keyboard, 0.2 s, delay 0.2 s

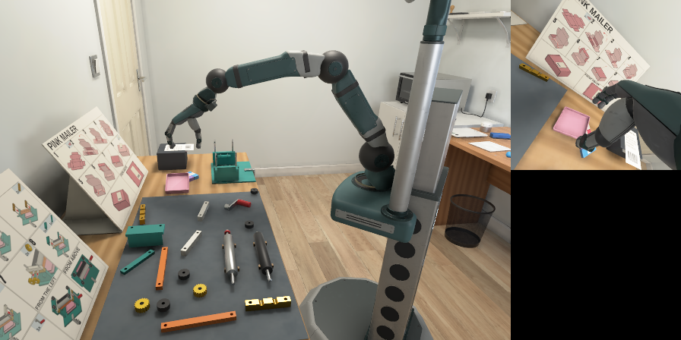R -230 359 1050, 0 100 -1, -100 0 2, 71, tips 15 4 124, 24 90 125, 6 89 125. Base. Camera 527, 0 39 92, 100 -1 0

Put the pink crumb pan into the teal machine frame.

> a16 f30 w1 i3 q4 l1 z7 thumb 0 -8 0 index 0 7 0 middle 0 8 0
